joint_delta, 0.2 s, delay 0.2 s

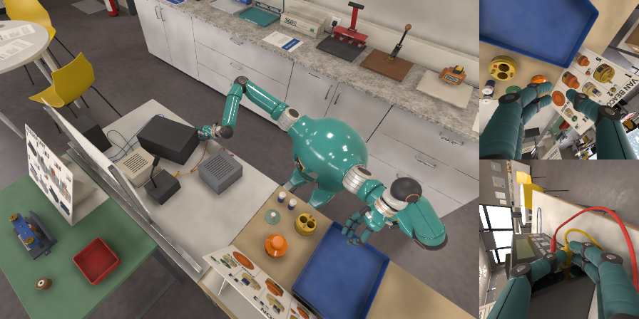R joints 135 101 -113 124 40 -96 -74, 524 -523 915, 42 -77 -48, -35 34 -87, 4, tips 0 3 139, 12 23 147, -12 25 148. L joints 147 107 -57 109 -70 115 79, 402 377 1159, 47 0 -88, 69 62 37, 20, tips 0 19 146, 12 -18 146, -12 -18 146. Torso joints 328. Base. Camera 864 373 1931, -35 -48 -81, -83 56 3

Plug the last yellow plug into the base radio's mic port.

R499491502495501503504496t500513491i500489497m500487496 L499500499499499499498501t500500499i500500500m500500500
